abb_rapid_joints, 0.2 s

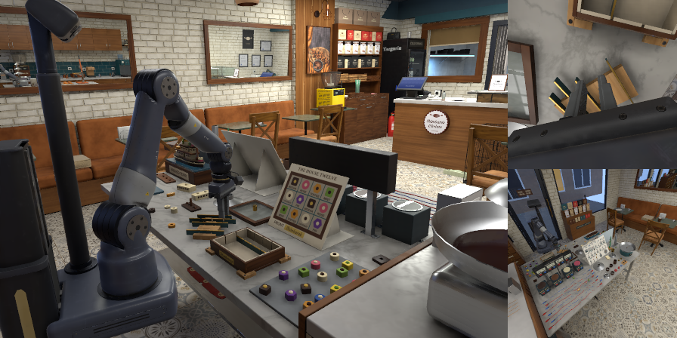R joints -32 30 97 0 53 82, 408 215 80, 1 0 -100, -76 -65 0, 20. Torso joints 445. Base. Camera 19 -913 561, 40 88 -26, 91 -42 -3
MoveAbsJ [-31.9,30.2,96.7,-0.5,52.8,81.7], vmax, fine, tool0;
g_MoveTo 19.8;
Set_torso [445.0];
Set_base [0.0,0.0,0.0];

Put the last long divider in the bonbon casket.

MoveAbsJ [-38.1,33.2,92.2,0.2,54.4,78.6], vmax, fine, tool0;
Set_base [0.1,-0.2,0.0];
